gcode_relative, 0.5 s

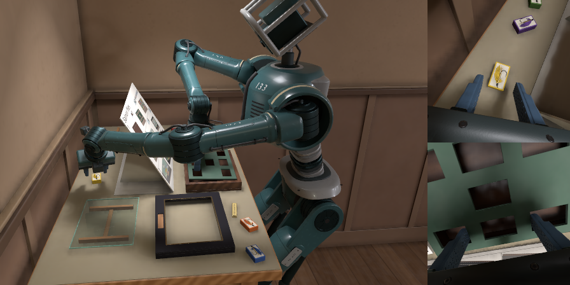R 312 -59 55, 5 -4 -100, 0 100 -4, 95. L 652 -12 52, 19 -59 -79, -95 -30 -1, 48. Base. Camera 393 1145 648, -11 -91 -40, -99 11 2

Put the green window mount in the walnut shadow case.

T1 G91 G1 X-2.4 Y2.3 Z-8.4 A0.9 B1.6 C0.1 S85.6
T2 G91 G1 X4.7 Y-19.1 Z-8.0 A-3.1 B-1.0 C1.6 S48.2
